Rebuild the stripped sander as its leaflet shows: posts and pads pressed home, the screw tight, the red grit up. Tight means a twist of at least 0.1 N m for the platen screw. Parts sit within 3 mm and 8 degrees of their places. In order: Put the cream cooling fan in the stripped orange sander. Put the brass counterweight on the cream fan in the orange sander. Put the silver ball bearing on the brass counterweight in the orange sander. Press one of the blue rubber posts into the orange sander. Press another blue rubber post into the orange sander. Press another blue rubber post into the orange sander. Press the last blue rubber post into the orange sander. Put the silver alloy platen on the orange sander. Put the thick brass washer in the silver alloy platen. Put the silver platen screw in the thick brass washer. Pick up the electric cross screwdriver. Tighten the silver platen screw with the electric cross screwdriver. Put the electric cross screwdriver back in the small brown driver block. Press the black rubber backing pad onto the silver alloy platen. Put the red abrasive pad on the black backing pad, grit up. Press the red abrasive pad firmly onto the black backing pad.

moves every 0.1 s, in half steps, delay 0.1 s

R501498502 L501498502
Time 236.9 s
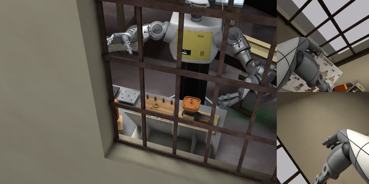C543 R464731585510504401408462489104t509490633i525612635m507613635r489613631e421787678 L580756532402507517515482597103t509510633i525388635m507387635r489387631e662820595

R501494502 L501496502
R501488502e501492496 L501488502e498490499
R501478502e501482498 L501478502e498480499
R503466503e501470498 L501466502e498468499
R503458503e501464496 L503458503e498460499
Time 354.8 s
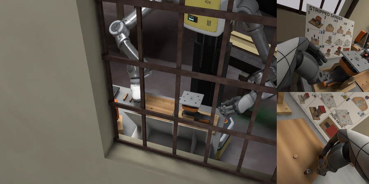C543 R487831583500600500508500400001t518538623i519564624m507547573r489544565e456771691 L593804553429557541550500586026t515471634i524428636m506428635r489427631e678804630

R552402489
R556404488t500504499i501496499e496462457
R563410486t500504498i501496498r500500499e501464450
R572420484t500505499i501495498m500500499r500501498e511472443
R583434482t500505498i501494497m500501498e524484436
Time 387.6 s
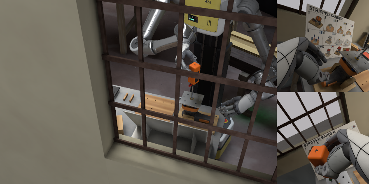C543 R554755567556554437425501434036t514524634i525575635m507576635r489576631e488780658 L594804553429557541550500586026t515471634i524428636m506428635r489427631e678804630

Rt503542484
Rt503542484
Rt503542484
Rt503542484
Rt503542484
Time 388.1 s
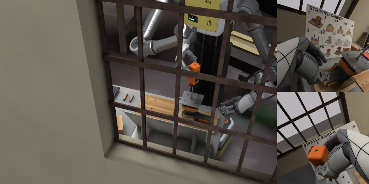C543 R554755567556554437425501434036t514524634i525575635m507576635r489576631e488780658 L594804553429557541550500586026t515471634i524428636m506428635r489427631e678804630

R499506504t503542484
Rt503542484
Rt503542484
Rt503542484
Rt503542484
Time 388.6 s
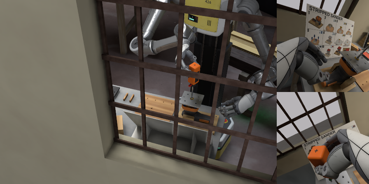C543 R554755567556554437425501434036t514524634i525575635m507576635r489576631e488780659 L594804553429557541550500586026t515471634i524428636m506428635r489427631e678804630

Rt503542484
Rt503542484
R499504502t502541484
Rt502541484
Rt502541485r500492498
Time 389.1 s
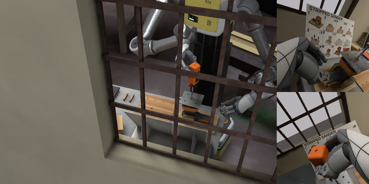C543 R555755567557554438426501433036t514524634i525575636m507576635r489577632e487780659 L594804553429557541550500586026t515471634i524428636m506428635r489427631e678804630

R499506502t502541485
Rt502541485
Rt502541485
Rt502540485
Rt502540485
Rt502540485m498483493
Rt502540485
Rt502540485
Rt502540485
Rt502540485
Rt502540485
Rt502540485
R499500502t502540485
R499488502t502540485
R499474504t502540485e502482480
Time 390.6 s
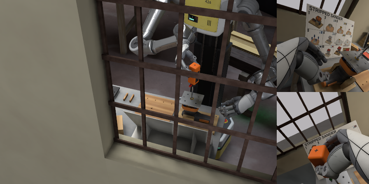C543 R555755567557554438427501432036t514524634i525575636m506576635r489577632e487780659 L594804553429557541550500586026t515471634i524428636m506428635r489427631e678804630

R499454504t502541485e494464471
R478442510498510499500t505542484i498477492m500486496r500493498e480458477
R443440522496516499500t505543484e469468499
R412468534500520500500t505543483e459486525
R397498529500522500500t505543483e457506543
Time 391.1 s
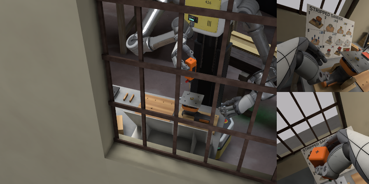C543 R547747568553554435422501437036t514523634i525574636m506575635r489576631e483773656 L594804553429557541550500586026t515471634i524428636m506428635r489427631e678804630

R393508521500524500500t505543483m500487495e458510548
R393508521500524500500t505543483e459508550
R395508522500524500500t505543483e461506551
R395506520500522500500t505543483e463504551
R396508512500522500500t505543483e468504549
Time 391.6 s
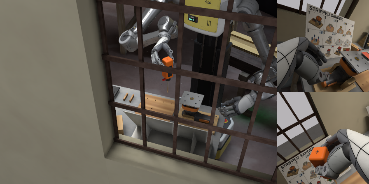C543 R519749573539554425411501454036t514523634i525574635m507575635r489576631e472775669 L594804552429557541550500586026t515471634i524428636m506428635r489427631e678804630

R394512503500522500500t505543483e472502544
R394518490500522500500t506543483e476500537
R397520481499522502500t506543483e481500528 L499498502
R401522474499520502500t506543483e488498517
R406524467500520500500t506543483e491496508
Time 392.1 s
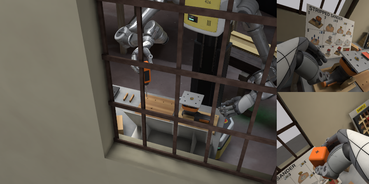C543 R492753570525554419404501471036t514523634i525574635m507575635r489576631e465776679 L593804553429557541550500586026t515471634i524428636m506428635r489427631e678804630

R408526459500520500500t506543483e497494497
R410526453498520501500t506543483e502494488
R413526450498518501500t506543483e506492481
R413528448500518500500t506543483m499487495e508490475
R419534452500518500500t506543483e510492474
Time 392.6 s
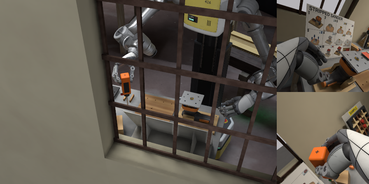C543 R468761557512554416401501487036t514523634i525574635m507575635r489576631e464774679 L593804553429557541550500586026t515471634i524428636m506428635r489427631e678804630

R427544459499516502500t506543483e514498475
R448548471498512501500t506543483e515506484
R473550487t506543483
R492538500t506543483
Rt507543483
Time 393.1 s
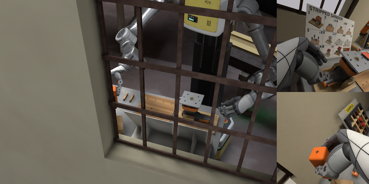C543 R453773548503554416400501497036t514523634i525574635m506575635r489576631e467774675 L593804553429557541550500586026t515471634i524428636m506428635r489427631e678804630

R503500503500500500500t507543483
Rt507543483
Rt507543483
Rt507543483
R501498504t507543483
R501504504504500501500t507543483
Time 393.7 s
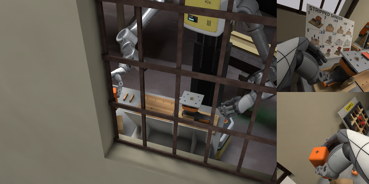C543 R453775548503554416400501497036t514523634i525574635m506575635r489576631e468776675 L593804553429557541550500586026t515471634i524428636m506428635r489427631e678804630

R501514504506500502500t507543483
R499518502506500502500t507543483
R499518504t507543483
R499518504t507543483
R500524506t507543483
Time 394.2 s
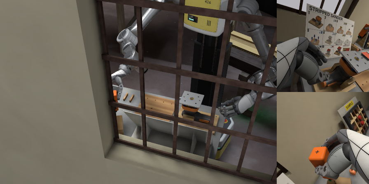C543 R453779548503557418400500497036t514523634i525574635m506575635r489576631e469776675 L593804553429557541550500586026t515471634i524428636m506428635r489427631e678804630

R501538504t507543483e505510504
R501548504t507543483
R499548504500500500500t507543483
R499542504t507543483
R501528504
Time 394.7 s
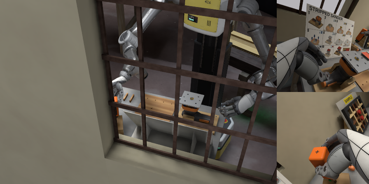C543 R453791548503557418400500497036t514523634i525574635m506575635r489576631e471780676 L593804553429557541550500586026t515471634i524428636m506428635r489427631e678804630

R501518504
hold
R499500504
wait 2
R501498502t504523495i499488497m500493498r500497500
Rt500501500i500499500m500499500r500499500
Rt500499500i500501500m500501500r500501500
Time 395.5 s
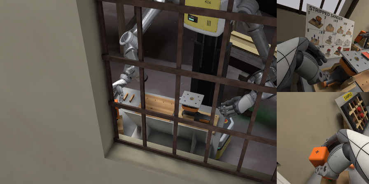C543 R453794548503557418400500497036t514523634i525574635m506575635r489576631e472782677 L593804553429557541550500586026t515471634i524428636m506428635r489427631e678804630

R499498504
Rt500501500i500501500m500501500r500502500
Rt500500499i500501500m500501500
Rt500497499i500505500m500505500r500505500
Rt499494499i500509499m500508499r500508500
Rt499493500i500510500m500510500r500510500
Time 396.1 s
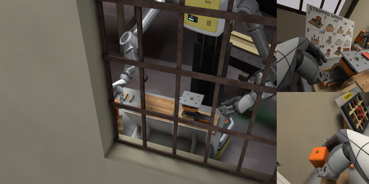C543 R453794548503557418400500497043t513519634i525578636m506578636r489579631e472782677 L594804553429557541550500586026t515471634i524428636m506428635r489427631e678804630

Rt499494500i500509500m500510500r500510500
Rm500506500r500506500
Rm500502500r500502500
Rr500499500
hold
R499496516
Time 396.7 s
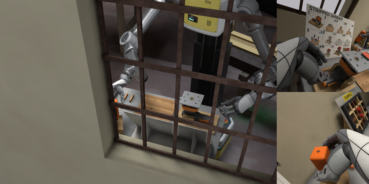C543 R453794548503557418400500497062t512512633i525590635m506590635r489591631e472782677 L594804553429557541550500586026t515471634i524428636m506428635r489427631e678804630

R500494542t500501501e484504533
R497490572e474510559
R498488594e471512579
R494494601503492503500t499497500i500504500m500503500r500504500
R490502593510482507500t499493500i500507500m500507500r500507500
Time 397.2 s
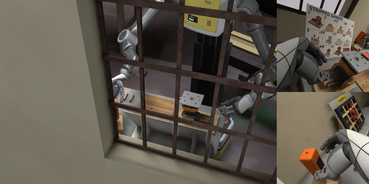C543 R453793561502557418400500497062t512512634i525590635m506590635r489590631e468784688 L593804553429557541550500586026t515471634i524428636m506428635r489427631e678804630

R486512579516474509500t498490499i500510500m500510500r500510500
R484518566518470510500t498489499i500510500m500511500r500511500
R484520558517468512500t498489500i500511500m500511500r500511500e451454571
R485520554517466512500t498489500i500511500m500511500r500511500
R484518554517466512500t499491499i500509499m500509500r500509500
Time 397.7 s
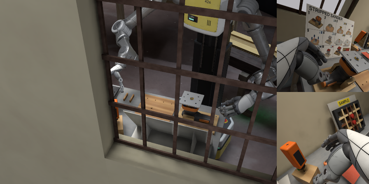C543 R450797580514567427403493475089t510499634i525604636m506604635r489604632e457779710 L593804553429557541550500586026t515471634i524428636m506428635r489427631e678804630

R484518554517468512500
R485518554517468512500
R486520552518468510500
R486518552518468510500
R486518552517468512500e471426533
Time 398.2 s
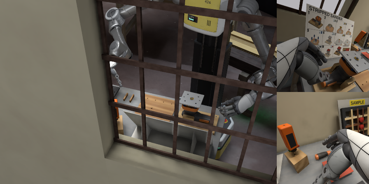C543 R446802592523578442414489450104t509490633i525613635m506612635r489613632e447765724 L593804553429557541550500586026t515471634i524428636m506428635r489427631e678804630

R486518552517468512500
R486520552517468512500
R486520552517468512500
R487518550517468512500
R487518550517468512500
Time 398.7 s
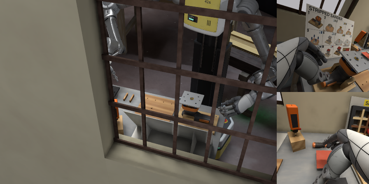C543 R443809608528589464435490425104t509490633i525613635m506612635r489613632e441747732 L593804553429557541550500586026t515471634i524428636m506428635r489427631e678804630

R489520551519468512500
R489524551517468512500
R489530549518470510500
R492540539514478509500
R497546522509488505500
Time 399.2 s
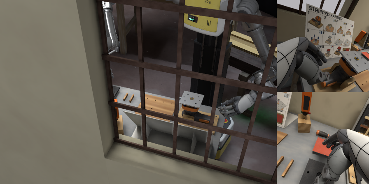C543 R439816621526596486459497409104t509490633i525613635m506612635r489613632e438731732 L593804553429557541550500586026t515471634i524428636m506428635r489427631e678804630

R501538509
R501518502500498500500
hold
hold
hold
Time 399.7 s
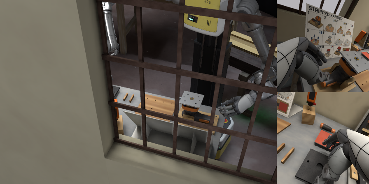C543 R438823624525596491465500406104t509490633i525613635m506612635r489613632e438732730 L593804553429557541550500586026t515471634i524428636m506428635r489427631e678804630

hold
hold
R502498499
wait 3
Rt500499500i500502500m500501500
Rt499492497i500510495m500506497r500502498
Rt498482491i500517490m500516490r500509495
Rt498477486i500525480m500524483r500517488
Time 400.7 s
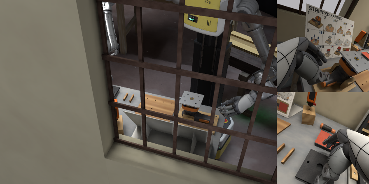C543 R438823624524596491465500406104t509489633i525614634m506613635r489613632e438733730 L593804553429557541550500586026t515471634i524428636m506428635r489427631e678804630

Rt498480487i500521482m500522482r500525481
Rt499488490i500511489r500518485
Ri500505494m500507492
Ri500502497m500503497r500506495
Rt500499499
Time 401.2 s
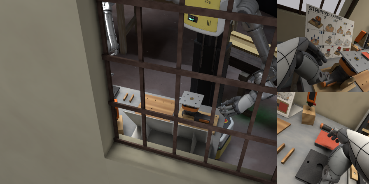C543 R438823624524597491465500406104t506461616i525640614m506641614r489639612e438733730 L593804553429557541550500586026t515471634i524428636m506428635r489427631e678804630

R502508501t500502501i500495505m500496504r500496504
R502526501t501506504i500491509m500492508r500490509
R502540501502500501500t501508508i500488511m500489510r500487511
R502544501t501512510i500488510m500489510r500488509
R502540501t501512508i500489509m500489509r500489508
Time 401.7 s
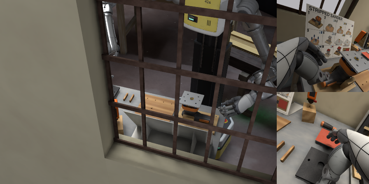C543 R438827624525597491465500406104t506464617i525636619m506637618r489635616e439736729 L593804553429557541550500586026t515471634i524428636m506428635r489427631e678804630

R503534503t501512505i500489508m500489508r500490507
R501524502t501508503i500494504m500494504r500496503
Ri500495503m500494504r500496503
Rt500502500
Rt499494497i500497501m500499500
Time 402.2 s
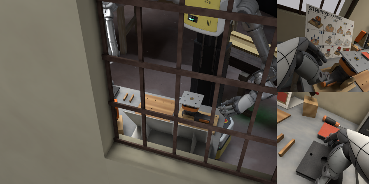C543 R438836624524597492465501406104t508481629i525620631m506622630r489621627e440742728 L593804553429557541550500586026t515471634i524428636m506428635r489427631e678804630

Rt499499500i500493503m500497501r500495503
Rt500502501i500497501m500498501r500498501
Rt500502500i500496503m500495503r500495502
Rt500502500i500496502m500495503r500494501
Rt500504502m500495502
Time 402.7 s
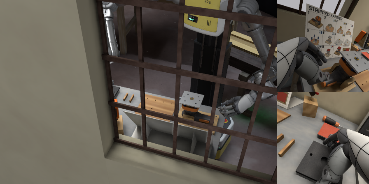C543 R438836624524597491465501406104t508482629i525614633m506617633r489617630e440742728 L593804553429557541550500586026t515471634i524428636m506428635r489427631e678804630

Rt501505503i500496501m500495501
Ri500496500m500495500r500495501
Rt501505503i500495500m500495500r500494501
Rt501505502i500495500m500495500r500494500
Rt501505502i500495500m500494500r500496500
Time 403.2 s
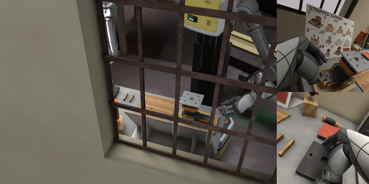C543 R438836624524597491465501406104t508487632i525607635m506608635r489607632e440742728 L593804553429557541550500586026t515471634i524428636m506428635r489427631e678804630

Rt500501500i500499500m500495500r500501500
Rt501506501i500499500m500499500r500499500
Rt501513503i500496501m500499500
Rt501518504i500492501m500497500
Rt500519504i499490502m500495501r500497500
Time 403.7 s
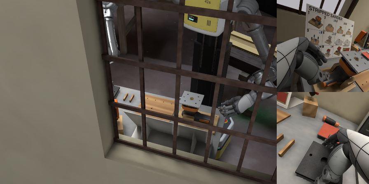C543 R438836624524597491465501406100t509490632i525605635m506606635r489606631e440742728 L593804553429557541550500586026t515471634i524428636m506428635r489427631e678804630

Rt500518503m500494500
Rt500518503r500496501
Rt500517503m500494500
Rt500517503
Rt500517503i500490501r500497500
Rt500517503
Rt500517503
Rt500517503
Rt500517503r500496501
Rt499517503
Rt499517503
R501494502t499517503r500497500
R501490502t499518503
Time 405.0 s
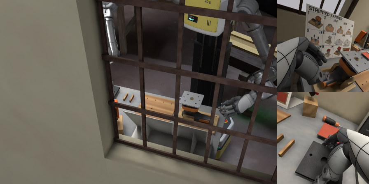C543 R438836624524597492465501406098t509491633i525605635m506606635r489606631e440742728 L593804553429557541550500586026t515471634i524428636m506428635r489427631e678804630

R502486501t499518503
R502484501t499518503
R502482501t499517503r500496501
R501484502t499517503
Rt499517503
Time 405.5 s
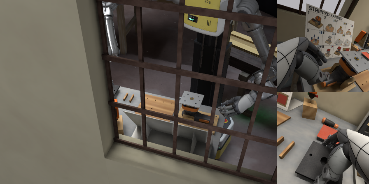C543 R438833624524597491465500406098t509491633i525605635m506605635r489606631e439740728 L593804553429557541550500586026t515471634i524428636m506428635r489427631e678804630

Rt499518503r500497500
R502498501t499517503r500498500
Rt499517503
R504484499t499517503r500497501e497488495
R509458499t499517503e494468498
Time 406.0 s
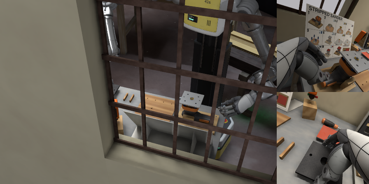C543 R438832624524597491465501406098t509491633i525605635m506605635r489606631e439739729 L593804553429557541550500586026t515471634i524428636m506428635r489427631e678804630

R529440488t499517503e495468503
R561440471500502500500t499517503r500498500e497486491
R586446458t499517503
R596450452t499517503
R598454453t499517503r500497500
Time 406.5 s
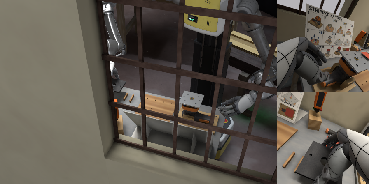C543 R451818617524597491464500407098t509491633i525605635m506605635r489606631e438735728 L593804553429557541550500586026t515471634i524428636m506428635r489427631e678804630

R598454453t499517503
R598456453502500501500t499517503
R596456452t499517503e502510432
R596456452t499517503e504508426
R596454452t499517503e506508425
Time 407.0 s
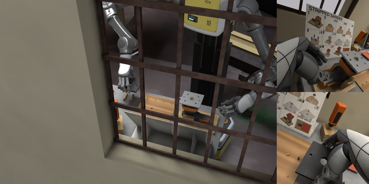C543 R476807605524597492463501407098t509491633i525605635m506605635r489606631e439739715 L593804553429557541550500586026t515471634i524428636m506428635r489427631e678804630

R598456455t499517502r500496501e513512416
R598456453500502500500t498517502e517510411
R600462453t498517503e523510405
R601466451t498517503r500497500e531510401
R601472451t498517503r500498500e537512400
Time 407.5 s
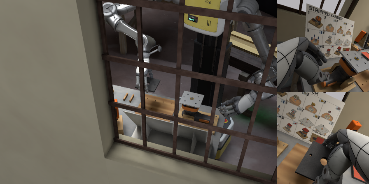C543 R502797593523597492462501407098t509490633i525604635m506605635r489605632e443742693 L593804553429557541550500586026t515471634i524428636m506428635r489427631e678804630

R601478450t498517503i499491501e546514399
R603488450t498517503r500497500e555516398
R603494450500500500500t498517503e562516400
R603500450t498517503e567516405
R603502452t498517503e573516412
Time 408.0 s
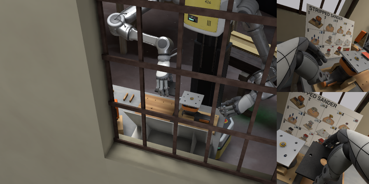C543 R528794580524597493463502407098t509490633i525604635m506605635r489605631e456745668 L593804553429557541550500586026t515471634i524428636m506428635r489427631e678804630

R601502451t498517503r500496501e578516417
R598502453t498517503e580514424
R588502460t498517503e574508435
R568502469t498517503r500497500e561506452
R541500481t498517503r500498500e538504472
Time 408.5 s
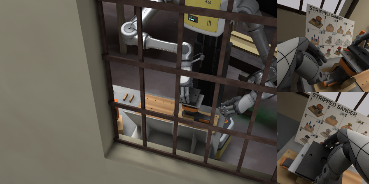C543 R553795567523597493463502407099t509490633i525604635m506605635r489605632e475749647 L594804553429557541550500586026t515471634i524428636m506428635r489427631e678804630

R516498495t498517503
R501498502t498517502r500497501
Rt498517502
Rt498517502
Rt498517503r500498500
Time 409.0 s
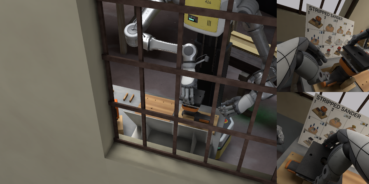C543 R557795566524597492463502407098t509491633i525604635m506605635r489605632e480749644 L593804553429557541550500586026t515471634i524428636m506428635r489427631e678804630

Rt498517503
R499498504t498517503
Rt498517503
Rt498517503r500497500
Rt497517503
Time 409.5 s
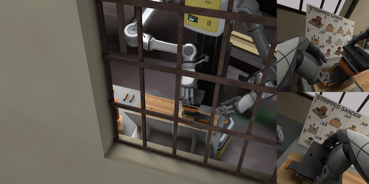C543 R557795566524597492463502407098t509491633i525604635m506605635r489605631e480749644 L594804553429557541550500586026t515471634i524428636m506428635r489427631e678804630

Rt497517502
R499500502t497517502
R499508504t497517502r500497501
R499516504498502499500t497516503
R499518504t497516503
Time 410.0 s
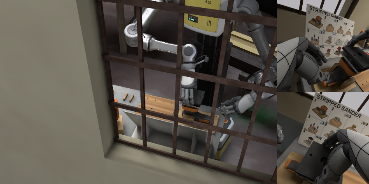C543 R557797566524597492462502407098t509491633i525604635m506605635r489605631e480750644 L594804553429557541550500586026t515471634i524428636m506428635r489427631e678804630

R499514502t497517503r500498500
R501512502t497517502
R501512504t497517502
R499508504t497517502r500497500
R499504504t497516503
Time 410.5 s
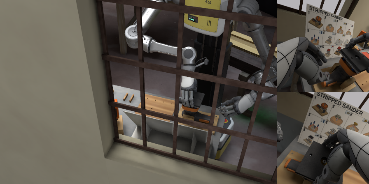C543 R557800566524597491462501408098t509491633i525604635m506605635r489606631e481753645 L594804553429557541550500586026t515471634i524428636m506428635r489427631e678804630

R499498502t497516503
R499494502t497516503r500496501
Rt497517503
R501494502t497517502
Rt497517502r500498500
Rt497517502
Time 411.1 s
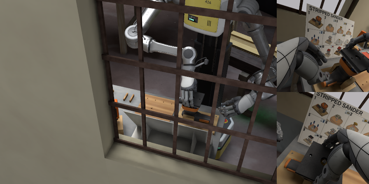C543 R557800566524597491462501408098t509490633i525604635m506605635r489605632e481753645 L593804553429557541550500586026t515471634i524428636m506428635r489427631e678804630

Rt497512502i500493501m500496500
Rt499504501i500498500m500499500r500499500
Rt500499500i500501500m500501500r500500501
Rr500501500
R499496504t500500501i500501500m500501500r500501500
Rt500499500i500501500m500501500r500502500
Rt500498499i500503500m500503500r500503500
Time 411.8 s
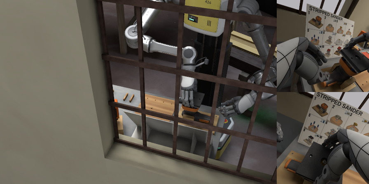C543 R557799566524597491462501408102t509488632i525606635m506606635r489606632e481753645 L594804553429557541550500586026t515471634i524428636m506428635r489427631e678804630

Rt499494497i500508499m500508499r500507499
Rt499493496i500511497m500511497r500510497
Rt500496497i500508497r500509497
Rt500500499
Rt500502501
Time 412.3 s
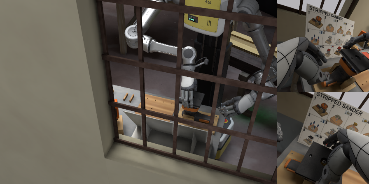C543 R557800566524597491462501408104t508482629i525617633m506617633r489617629e481753645 L594804553429557541550500586026t515471634i524428636m506428635r489427631e678804630

R501494504r500501499
R499472504e498480493
R494448505t500502501i500498501m500499501r500499501e490464493
R465442510t500504501i500497501m500499500
R432454517t500509503i500495502m500498501
